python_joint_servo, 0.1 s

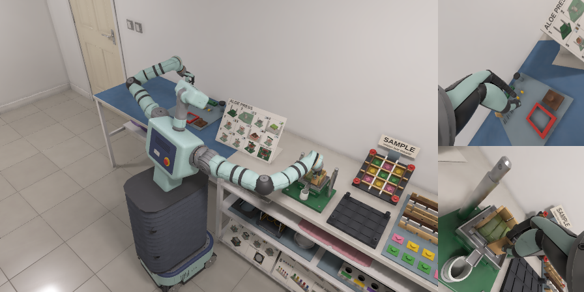R joints 29 94 -7 76 117 -69 0, 539 -582 147, 4 -10 -99, 99 17 2, 3, tips 12 32 104, 21 47 105, 5 47 105. L joints 100 115 -58 112 131 -89 48, 454 398 314, 0 0 -100, -100 9 0, 1, tips 13 -29 104, 13 -49 105, 6 -37 62. Torso joints 160. Base. Camera -650 -1112 1240, 54 59 -61, 75 -66 3
right.servo_j([0.501, 1.639, -0.129, 1.329, 2.037, -1.209, 0.004])
right.gripper.move(0.003)
right.move_thumb(0.012, 0.032, 0.104)
right.move_index(0.021, 0.047, 0.105)
right.move_middle(0.005, 0.047, 0.105)
left.servo_j([1.740, 2.013, -1.014, 1.953, 2.289, -1.554, 0.831])
left.gripper.move(0.001)
left.move_thumb(0.013, -0.029, 0.104)
left.move_index(0.013, -0.049, 0.105)
left.move_middle(0.006, -0.037, 0.062)
torso.move(0.160)
base.move(0.000, 0.000, 0.000)

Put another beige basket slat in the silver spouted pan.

right.servo_j([0.482, 1.638, -0.114, 1.326, 2.045, -1.196, -0.010])
right.gripper.move(0.000)
right.move_thumb(0.014, 0.046, 0.099)
right.move_index(0.018, 0.040, 0.103)
right.move_middle(0.004, 0.039, 0.101)
